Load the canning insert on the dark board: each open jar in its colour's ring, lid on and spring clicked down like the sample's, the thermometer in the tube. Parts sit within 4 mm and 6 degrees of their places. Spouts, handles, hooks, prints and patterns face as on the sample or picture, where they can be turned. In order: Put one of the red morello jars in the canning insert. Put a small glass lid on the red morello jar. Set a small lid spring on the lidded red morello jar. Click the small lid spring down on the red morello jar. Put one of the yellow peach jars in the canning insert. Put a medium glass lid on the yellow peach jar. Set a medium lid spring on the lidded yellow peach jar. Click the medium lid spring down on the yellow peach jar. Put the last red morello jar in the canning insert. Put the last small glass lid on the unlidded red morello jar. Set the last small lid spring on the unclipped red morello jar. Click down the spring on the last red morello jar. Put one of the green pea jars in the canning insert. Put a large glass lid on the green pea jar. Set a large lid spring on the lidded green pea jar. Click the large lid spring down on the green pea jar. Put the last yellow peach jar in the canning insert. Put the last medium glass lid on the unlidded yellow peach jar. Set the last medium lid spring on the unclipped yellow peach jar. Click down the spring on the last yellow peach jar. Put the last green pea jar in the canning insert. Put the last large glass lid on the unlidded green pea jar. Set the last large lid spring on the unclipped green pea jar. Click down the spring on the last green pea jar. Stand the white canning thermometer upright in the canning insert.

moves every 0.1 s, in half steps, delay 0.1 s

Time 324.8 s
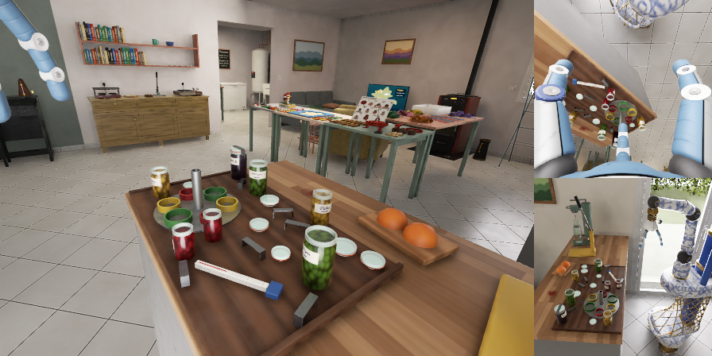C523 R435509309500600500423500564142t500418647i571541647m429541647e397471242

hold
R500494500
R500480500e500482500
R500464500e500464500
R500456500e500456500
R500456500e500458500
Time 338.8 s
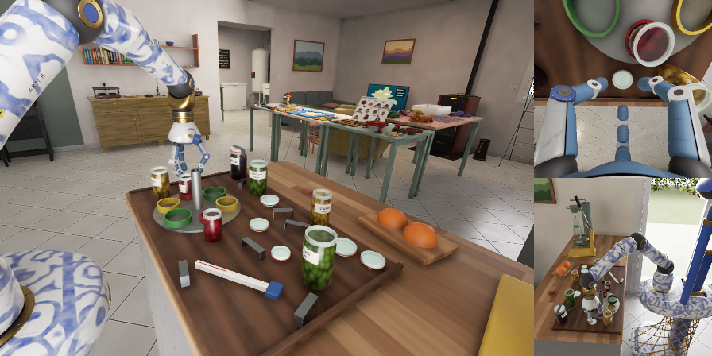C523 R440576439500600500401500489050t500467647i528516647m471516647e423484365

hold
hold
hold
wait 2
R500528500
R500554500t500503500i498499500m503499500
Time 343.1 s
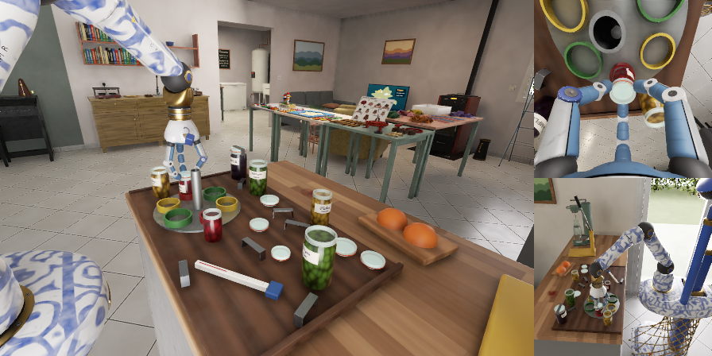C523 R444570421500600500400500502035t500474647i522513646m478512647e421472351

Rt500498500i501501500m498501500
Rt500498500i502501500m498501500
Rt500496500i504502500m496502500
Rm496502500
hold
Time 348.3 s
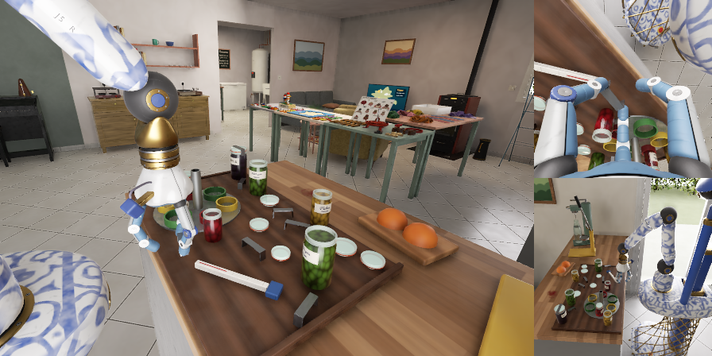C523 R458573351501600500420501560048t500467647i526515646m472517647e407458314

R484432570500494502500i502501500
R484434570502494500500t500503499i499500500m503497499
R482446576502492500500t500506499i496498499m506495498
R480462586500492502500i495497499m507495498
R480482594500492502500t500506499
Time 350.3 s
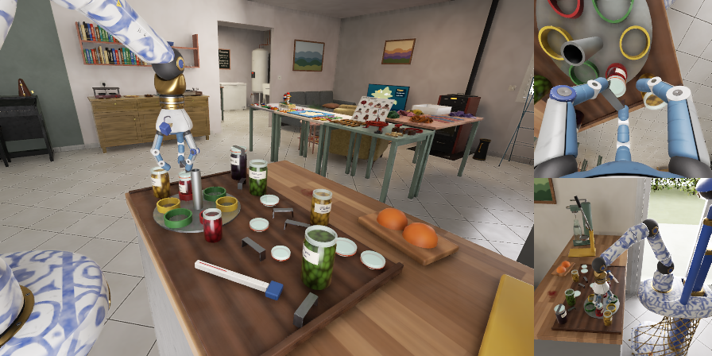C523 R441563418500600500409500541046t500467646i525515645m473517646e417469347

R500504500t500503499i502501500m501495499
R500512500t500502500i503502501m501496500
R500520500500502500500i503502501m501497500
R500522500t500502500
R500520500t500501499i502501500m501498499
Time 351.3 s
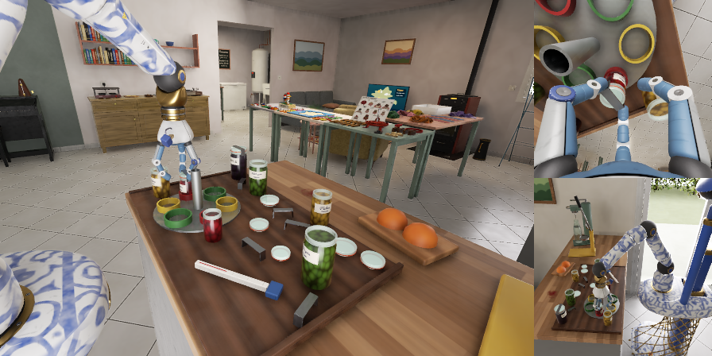C523 R441570419500600500409500542049t500467646i528516646m472517647e419471350

R500502500t500506499i495497499
Rt500504499i499499500m504495499
Rt500503499i502501500m503495499
Rt500502500m501496500
Rt500501500i501500500m501498500
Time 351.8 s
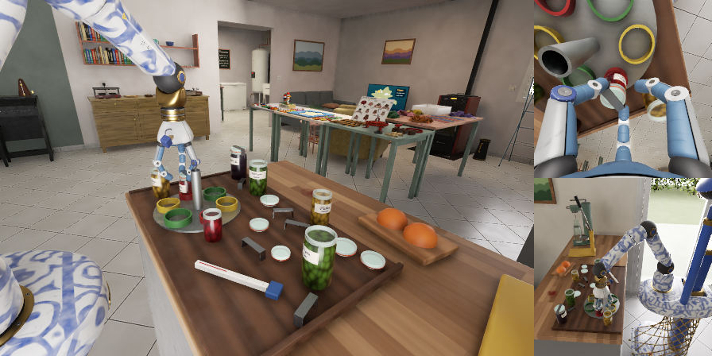C523 R440570418500600500409500542045t500468646i524514645m473517646e419471350

Rt500501500i499499500m500500499
Rt500499500i499500500m499501500
Rt500498500i501501500
Rt500497500m498501500
Rt500495500i505503500m496502500
Rt500497500i506504501m496501500
Ri506503501m497500500
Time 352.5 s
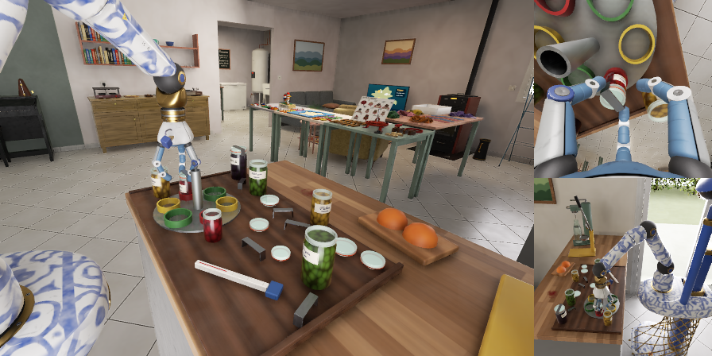C523 R440570418500600500409500542055t500462647i528517645m469520646e419471350

Ri504502501
R500498500
R500484498i502501500
R500466498t500502500i499499500m501499500
R500468498t500508500i494496500m506496500
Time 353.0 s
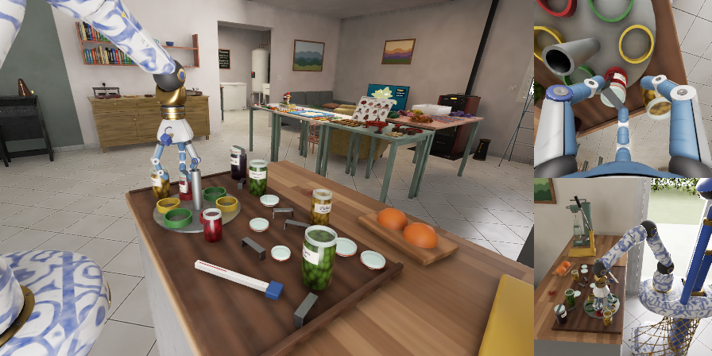C523 R440568418500600500409500542059t500462647i532519646m468519646e418470349

R500482500t500512500i490494500m510494500
R502494504t500513500i490494500m510494500
R506500504t500513500i490494500m510494500
R510502504t500512500i490494500m510494500
R510502506t500506500i494497500m509494500
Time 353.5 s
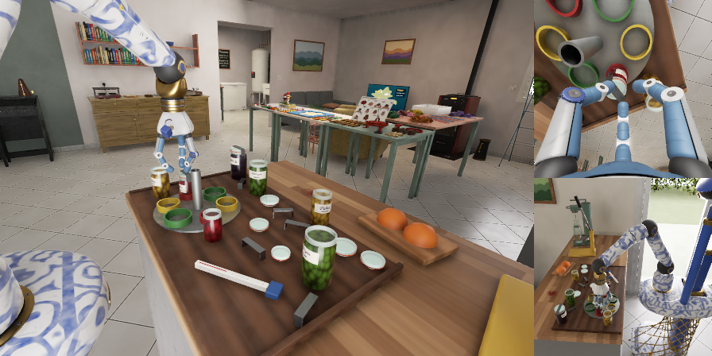C523 R442565419500600500409500542025t500482647i518510647m481511647e418470348

R510502506t500504500i495498500m504497500
R510502506t500502499i498499499m502499499
R506502504t500506497i494496497m505497497
Rt500501500i500499500m501500500
R500500500t500502499i497498499m503498499
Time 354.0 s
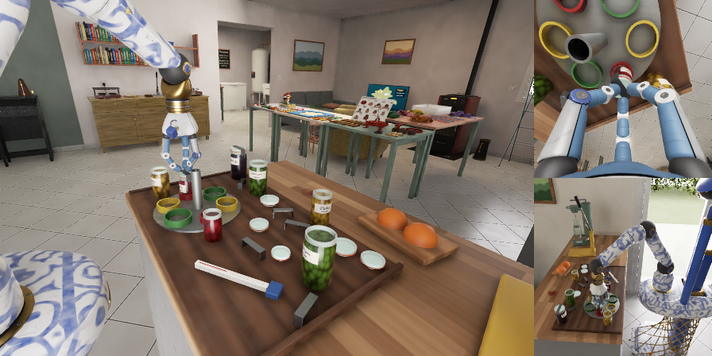C523 R443565420500600500409500542010t500488645i512507645m488507645e419471350

Rt500498501i502501501m498501501
Rt500503501i497499501m502499501
Rm502499501
Rt500504501m503498501
Rt500505500i496498500m504498500
Rt500506500i496497500m505497500
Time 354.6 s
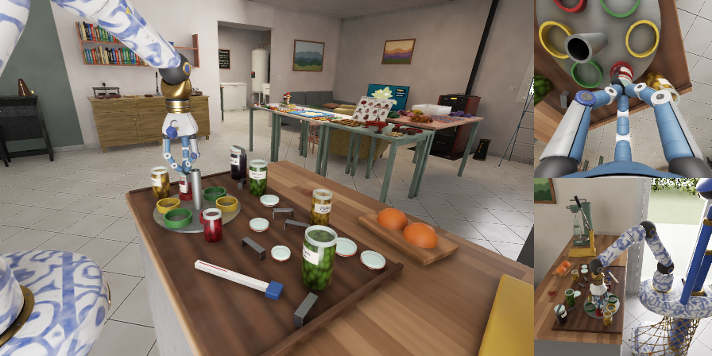C523 R443565420500600500409500542004t500492647i509506647m491505647e419471350

R500502500i496497500m505497500
R500510500i495497500m505497500
R500518500t500505497i495497497m506496497
R500524498t500506497i494496496m506496496
R500528498t500507496i492495495m508495495
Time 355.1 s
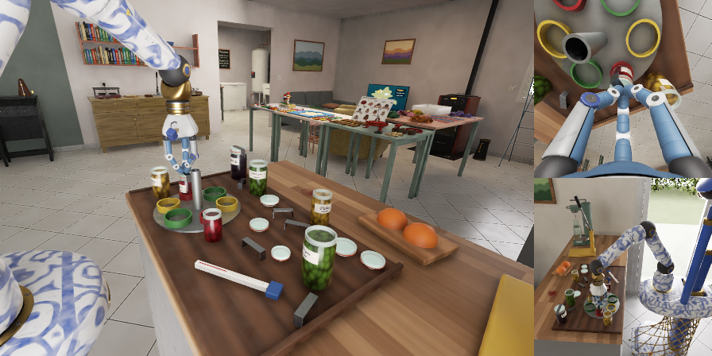C523 R443566420500600501409500542000t500494647i507504647m493505647e420471350

Rt500508496i491494495m509494495
hold
hold
R500510500
R500498500t500505498i493495496m507494497
R500492500t500497500i501500499m499499499
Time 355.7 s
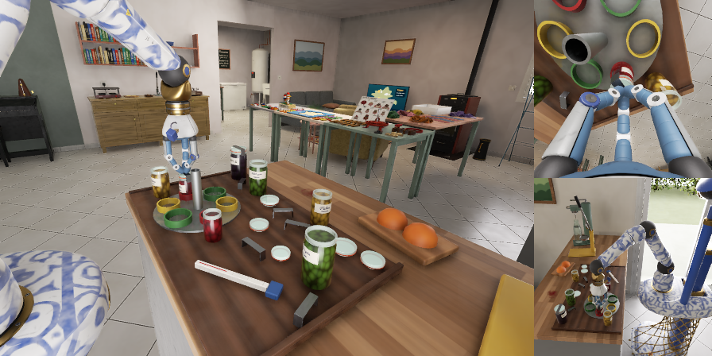C523 R444566421500600500409500542000t500495647i506505647m494505647e420471350

R498488498t500484500i515508500m485508500
R496490496t500473501i524513500m476513500
R492496494t500474500i523513500m477513500
R490500494t500483499
R490500494
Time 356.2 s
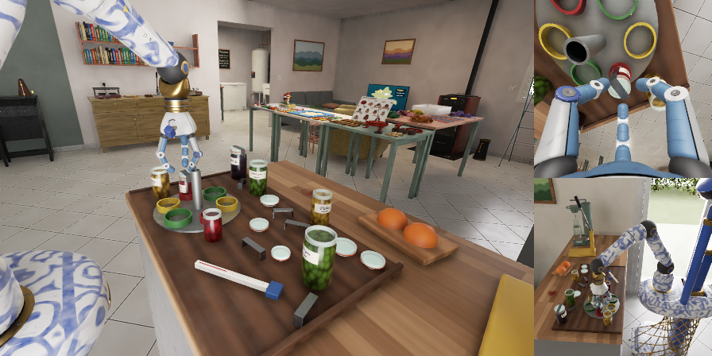C523 R442565419500600500409500542049t500467648i528516647m472516647e419470349

R492500494
R492500494
R494502496
R498508498
R500520500
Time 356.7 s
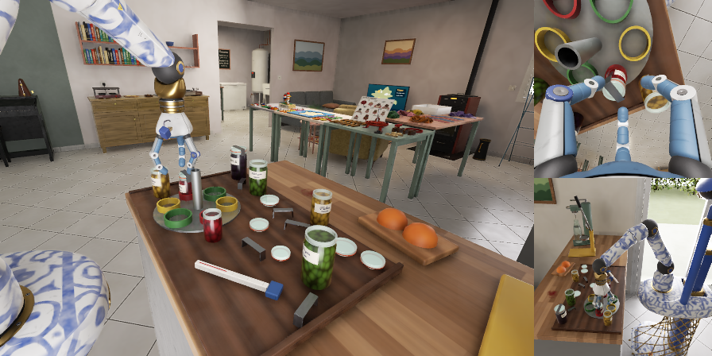C523 R440565418500600500409500542059t500463647i532519647m468519647e418469347

R500530500t500503500i497498500m502499500
R500526500t500502500
R500512500t500503499i497498499m503498499
Rt500503500i498499500m503498500
Ri497499499m503498499
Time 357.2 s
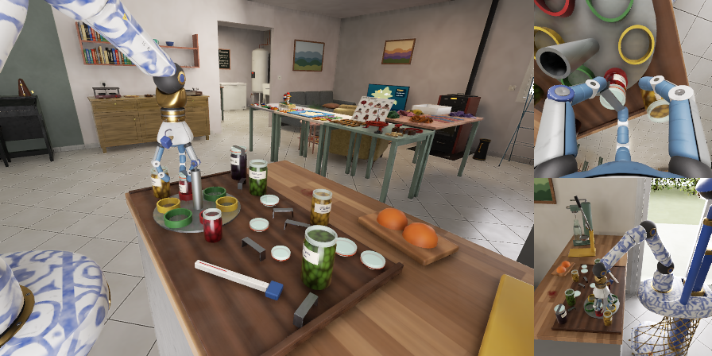C523 R440570418500600500409500542051t500466646i529517646m470517646e419471349

R500494500
R500488500t500502499i497498499m503498499
R500488500t500503499
Rm502498500
hold
hold
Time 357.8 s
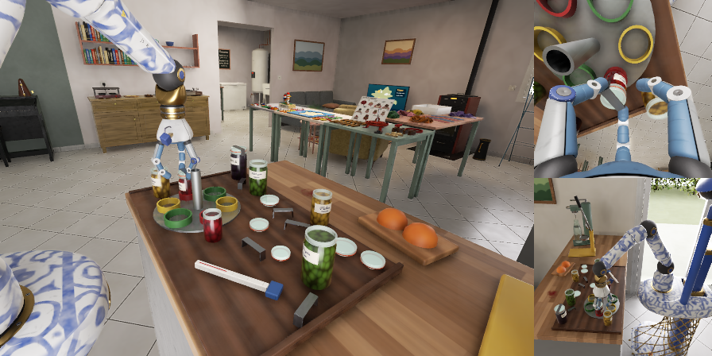C523 R440569418500600500409500542048t500467646i526515645m471517646e419470349

hold
R500506498
R500512498
Rt500501500m501499500
R500500500t500499500m499500500
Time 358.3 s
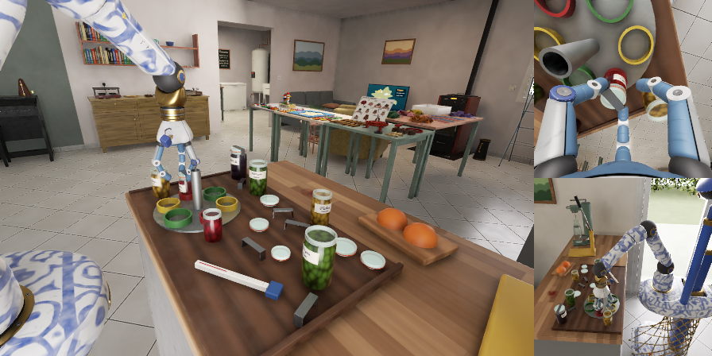C523 R440570418500600500409500542048t500467646i526515645m471517647e419470349

R500498500t500498500i501501500m499501500
Rt500498500i502501500m498501500
Rt500497500i503502500m498501500
Ri505503501m497501500
R500496500t500498500
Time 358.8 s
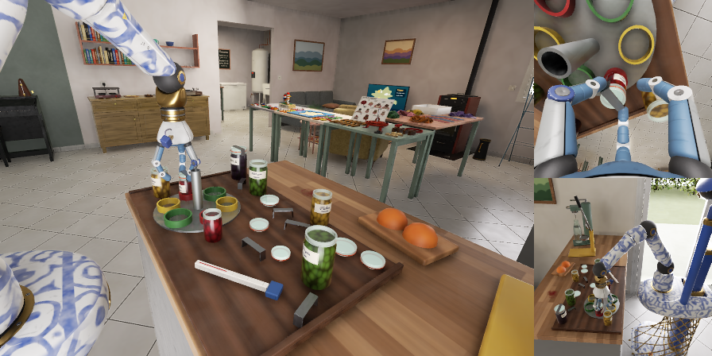C523 R440570418500600500409500542053t500464646i527516645m469518647e419470349

R498482500500502500500i504502501
R496466502500504500500
R488462504500514500500
R480470508500526500500
R476484510500534500500
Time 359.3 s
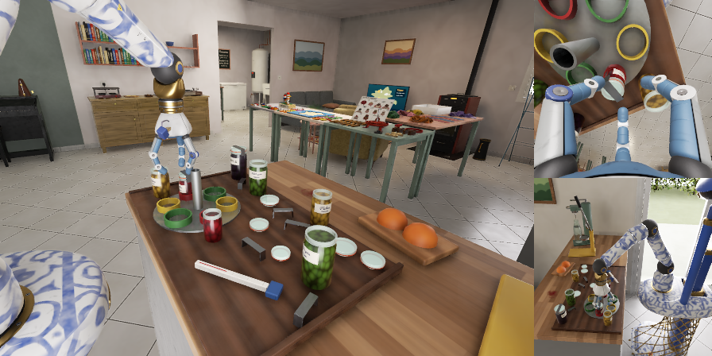C523 R438563419500600500413500549059t500462647i532518647m467519647e416469347

R474494510500538500500
R472498510500538500500
R472500512500538500500
R472500512500538500500
R472500512500536502500
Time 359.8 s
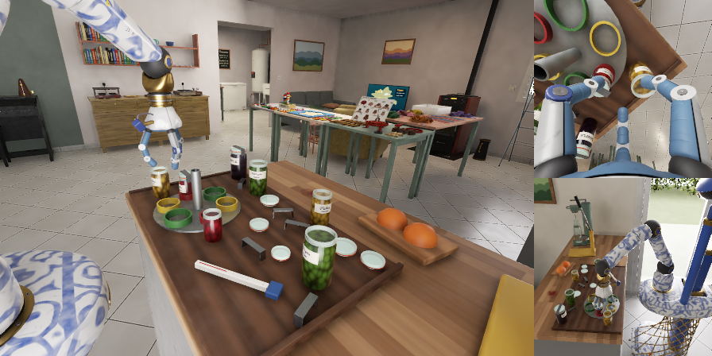C523 R432562422500600500433500574059t500462647i532518647m467519647e413469348

R472500510500536502500
R474500510500536500500
R480500508500528500500
R486500506500518500500
R494500502500510500500
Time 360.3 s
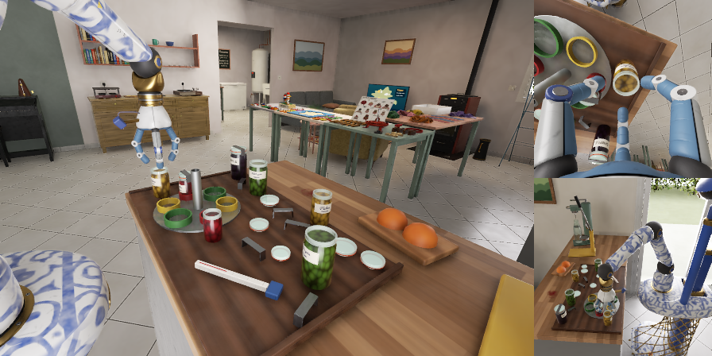C523 R424562424500600500461500592059t500462647i532518647m467519647e410469350

R498500500
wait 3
R500500500
hold
hold
R500532500
R500560502t500503500i498499500m503498500
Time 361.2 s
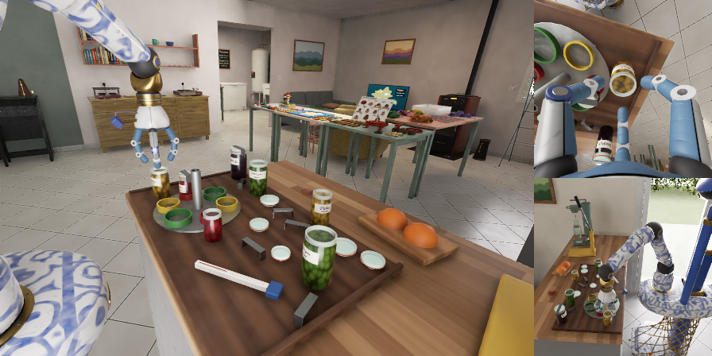C523 R424562425500600500465500594059t500462647i532518647m467519647e410470351

R500554502t500505500i496498500m505497500
R500536500t500505500i496498500
R500516500t500505500i496498500m505497500
Rt500505500i496498500m505497500
Rt500505500i496498500m505497500
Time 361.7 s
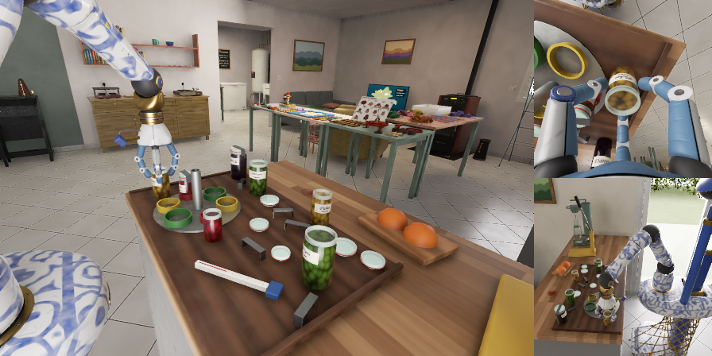C523 R424574425500600500465500594047t500469647i528516647m473516647e411472355

Rt500499500i496498500m501500500
Rt500506498i492495497m508495497
Rt500513495i484491493m517490492
R500498498t500519492i478488489m523486488
R502482494t500518493i479488490
R506462488500502500500
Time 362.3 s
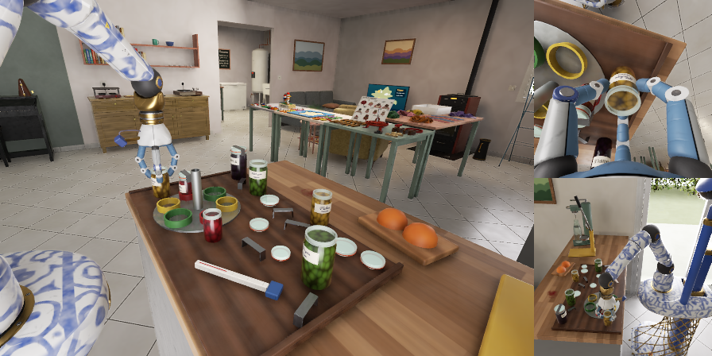C523 R424574425500600500465500594042t500471646i525515646m475515646e411472355

R520450466500510500500m522487490
R534450442500518500500
R542468426500522500500
R544490422498522500500
R534506438498518500500
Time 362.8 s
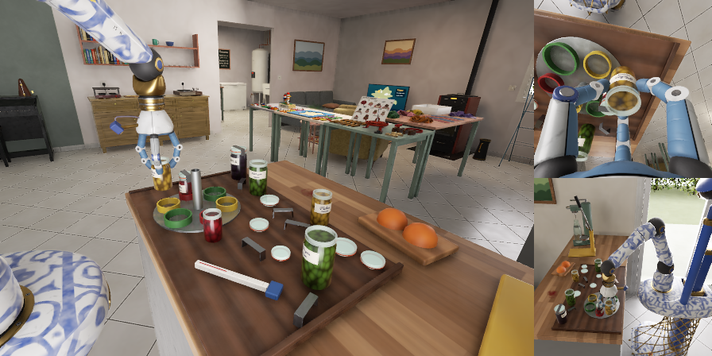C523 R432563411500600501478499598042t500471646i525515646m475515646e410464340

R524516458500512500500
R512512478
hold
R500498500498500500500
hold
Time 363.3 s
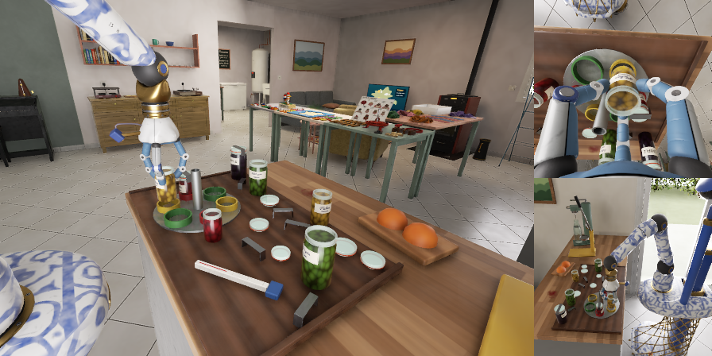C523 R436566403500600501485499599042t500471646i525515646m475515646e411463337

hold
R500508500
R500516500500498500500
R500520500
R500520500
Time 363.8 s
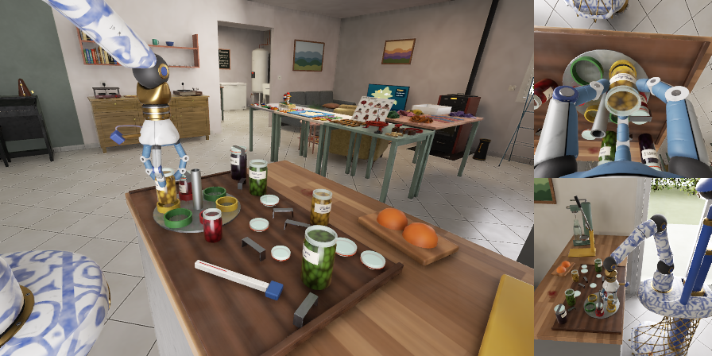C523 R436568404500600500484500599042t500471646i525515646m475515646e411464339

R500518498e496504512
R500516498
R500512500i480487490m521486489
R500508500
hold
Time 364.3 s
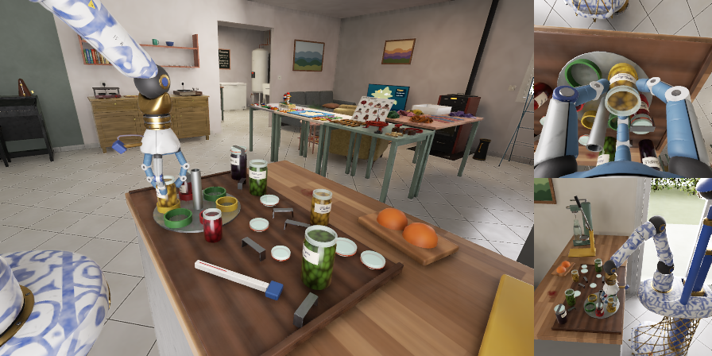C523 R436573403500600500484500599042t500471646i525514646m475514646e411465341

R500500500
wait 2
Rt500509497i490494496m511493496
R500498500t500500499i499500500m501500500
Rt500499500i501500500m499500500
Rt500499500i501501500m499501500
Rt500499500i501501500m499501500
Rt500498500i502501500m498501500
Rt500495500i504502500m495502500
R500498500m496502500
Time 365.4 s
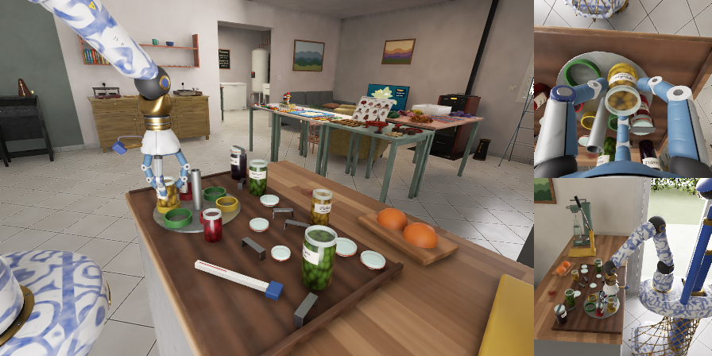C523 R436573403500600500484500599049t500467646i528516646m472516647e411465341

R500484500
R500464500
R504438498i501501500
R510418496500502500500
R534426488500506500500
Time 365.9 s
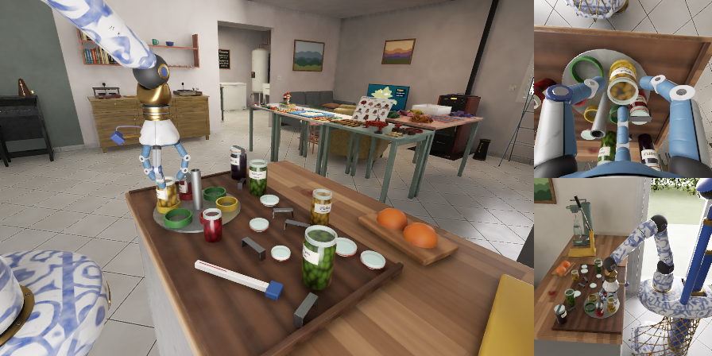C523 R437562403500600500484500599057t500463646i532518646m469518647e409462335

R564448480498510500500
R584474474498512500500
R592492470500514500500
R592500468500514500500
R594502470500514500500
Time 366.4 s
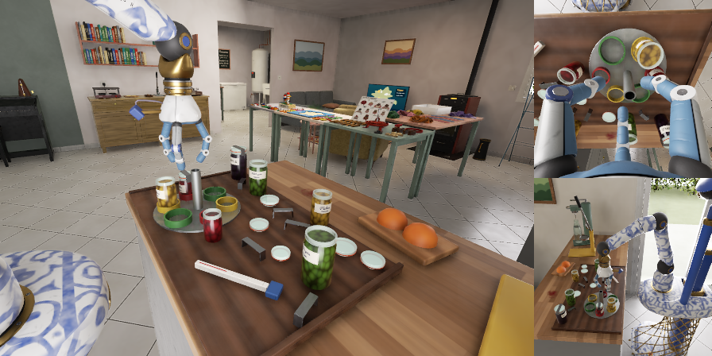C523 R456552397499600500495500600057t500463646i532518646m469518647e415463334

R592516470500514498500
R586534470500512498500
R578550474500512498500
R574562476500512498500
R572566476500510500500
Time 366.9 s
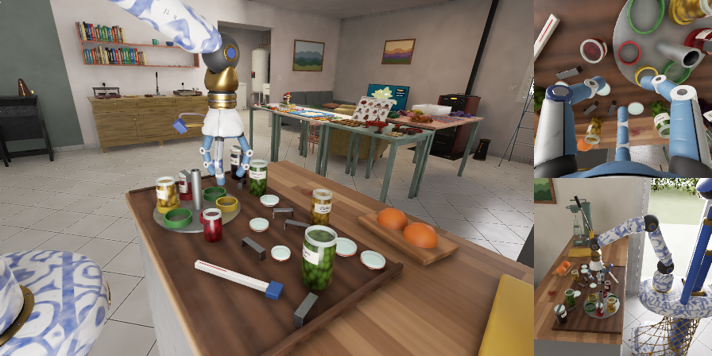C523 R478559390499600500506500600057t500463646i532518646m469518647e423467339

R568566476500510500500
R558558480500510498500
R546546484500508498500
R528526490
hold
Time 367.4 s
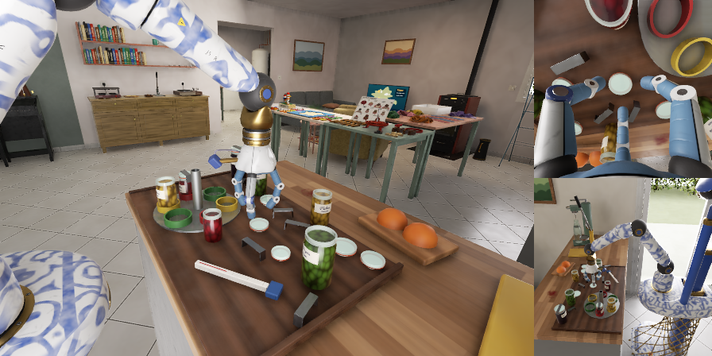C523 R496577384499600499516501599057t500463646i532518646m469518647e437476346

hold
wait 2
R500500500
hold
hold
R500528502
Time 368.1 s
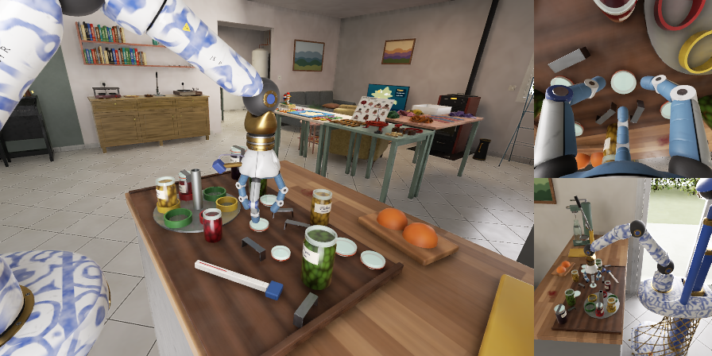C523 R497577384500600500516500599057t500463646i532518646m469518647e437476346

R500554504t500502500i498499500m503499500
R500546502t500504500i496498500m505497500
R500522500t500504500e502508512
Rt500504500i496498500m505497500
Rt500504500i496498500m505497500
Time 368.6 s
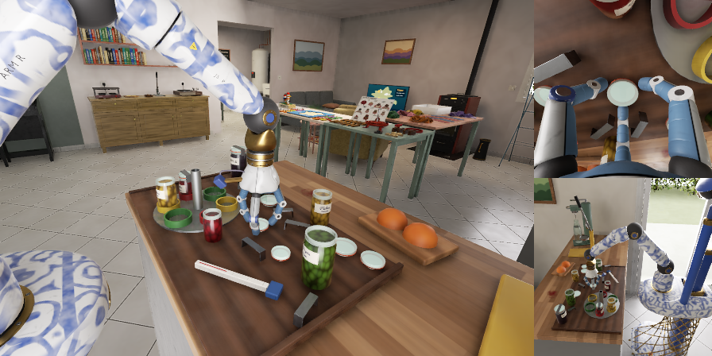C523 R497586385499600500516500599049t500467646i529517646m473516647e440479349

Rt500504500i496498500m505497500
Rt500499500i496497500m501500500
Rt500502499i496498499m504497498
Rt500507498i492495497m510494496
R500500500t500512496i487493494m515492493
Rm514492494
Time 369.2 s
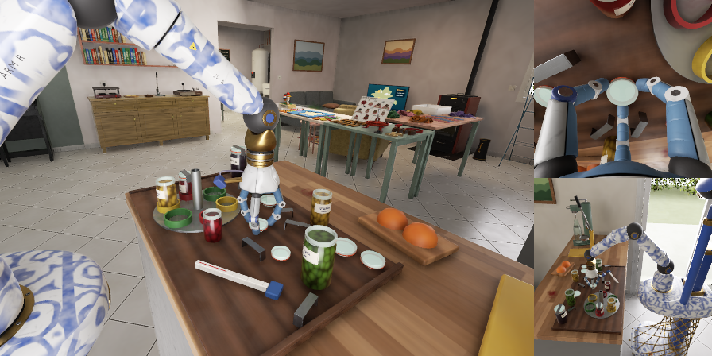C523 R497586385500600500516500599042t500469646i526515647m476513647e439479349

R496496502500502500500
R484480506500506500500
R468462510500512500500
R450446514500520500500
R440432518500522500500
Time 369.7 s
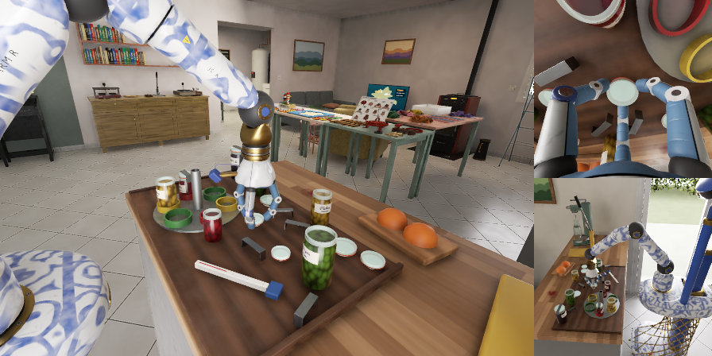C523 R493582386500600500521500598041t500470646i525514646m477513646e436477348

R436428520500524500500
R434428520500524502500
R434430522498524502500
R432432522498526500500
R424446526500528500500
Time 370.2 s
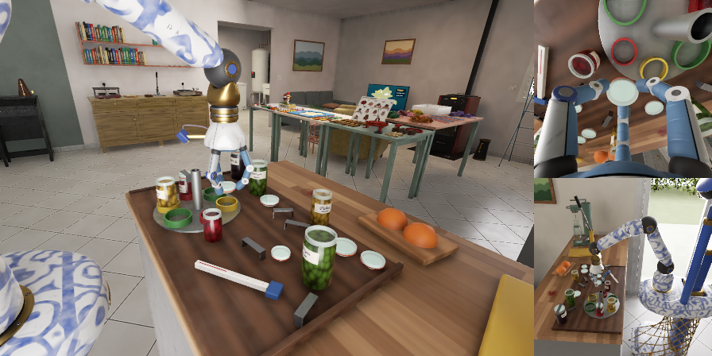C523 R475563391500600500542500591041t500470646i525514646m477513646e421467341

R418464526500530502500
R412480528500532502500
R410494530500534502500
R408504530500534502500
R412510528500534502500
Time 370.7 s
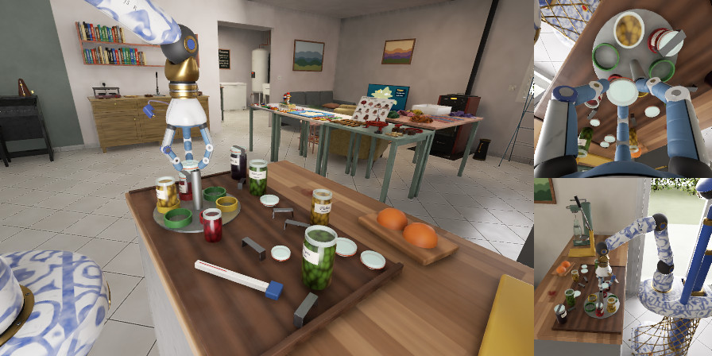C523 R452554398500600500567500574041t500470646i525514646m477513646e410463335

R432520522500526500500
R454528514500518500500m512491495
R476520508
hold
hold
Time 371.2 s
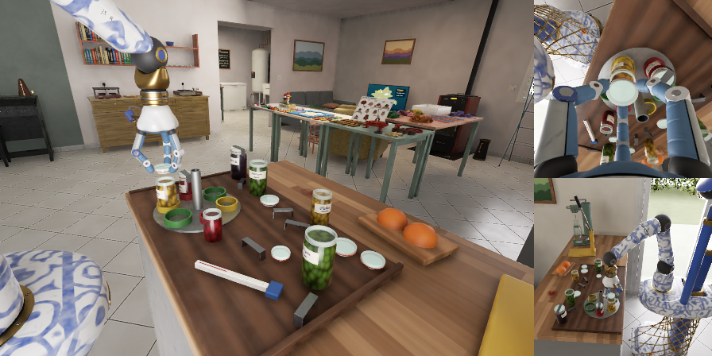C523 R436559404500600499581500558041t500470646i525515646m476513646e406463336

hold
R502512500i489492496
R502524498
R502524500
R500520500
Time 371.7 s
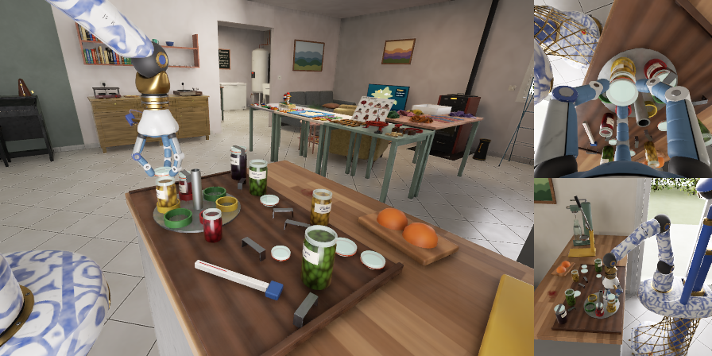C523 R436562403500600499581500559041t500470646i525514646m476513646e406463338

R500516498
R500510498
R500504500
hold
hold
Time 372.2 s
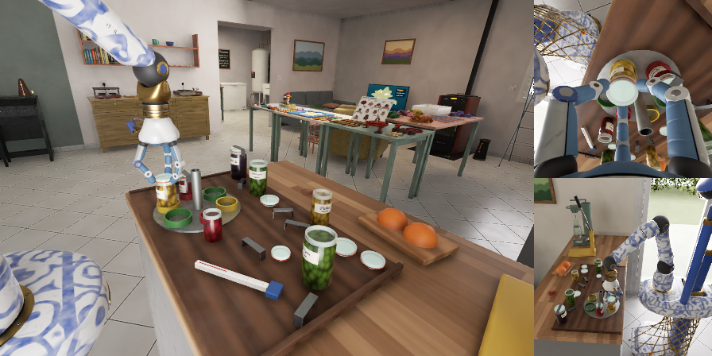C523 R436566403500600499581500559041t500470646i525514646m476513646e407464339

Rt500508498i491494497m510494497
R500496500t500503499i497498499m503498499
Rt500499500i501500500m499500500
Rt500499500i501501500m499500500
Rt500498500i501501500m499501500
Rt500498500i502501500m498501500
Rt500496500i503502500m497502500
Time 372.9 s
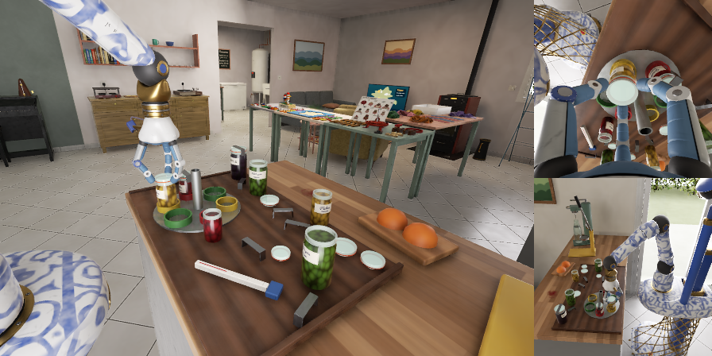C523 R436565403500600500581500559046t500467646i527515646m475514647e407464339

R502498500t500499500i501501500
R506482500t500494500i506503500m492505500
R514464500t500492500i508505500m490506500
R538450498t500493500
R564444500500502500500
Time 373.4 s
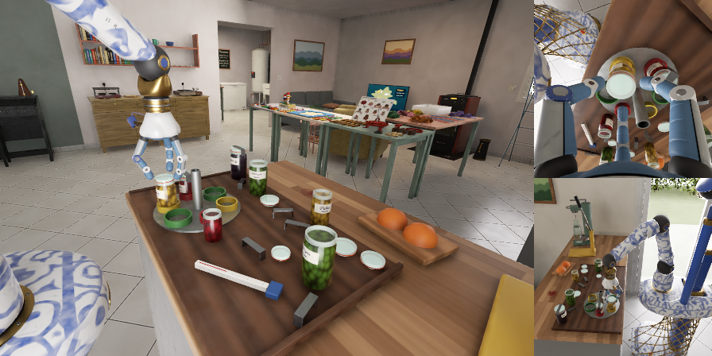C523 R438562403500600500581500559060t500461646i533519647m467519647e407463338

R584460500500504500500i502501500
R596482498500504500500
R600496498500504500500
R600500498500504500500
R602500498500504498500
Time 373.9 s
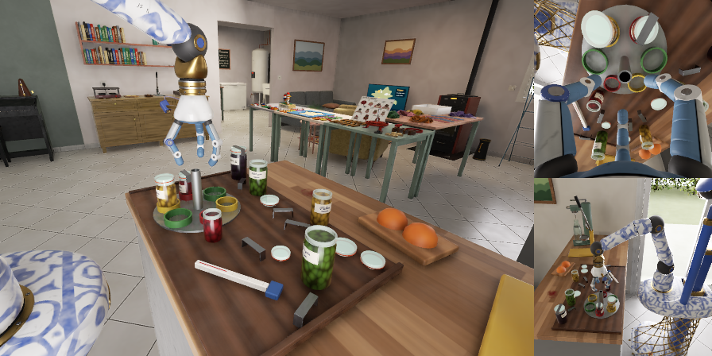C523 R463553403499600500583501556069t500457646i537521646m463521647e417467344

R602502498500504498500e544534538
R598514498500504500500e548538538
R594528500500504500500
R588544498502504498500
R580560498502504498500
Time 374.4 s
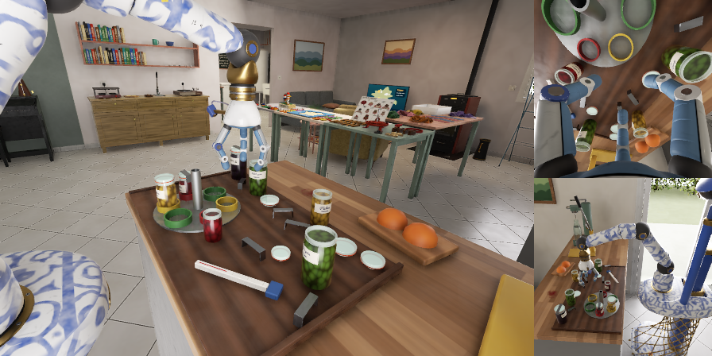C523 R488556404499600499585502553069t500457646i537521646m463521647e428476353

R574566500
R572568500500502498500
R562558498500504498500
R548544500
R526526500
